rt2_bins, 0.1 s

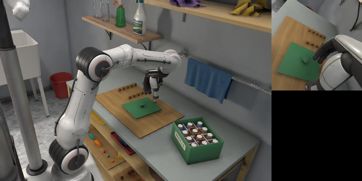R 583 246 141, 0 0 -100, 14 99 0, 71, tips 21 13 177, 33 106 178, 9 106 178, -14 57 94, -31 55 85. Base. Camera -40 -658 787, 44 75 -50, 88 -48 4

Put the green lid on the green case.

0 126 140 115 127 128 130 144 128 131 128 128 126 128 128 127 128 128 128 128 128 128 128 128 128 128
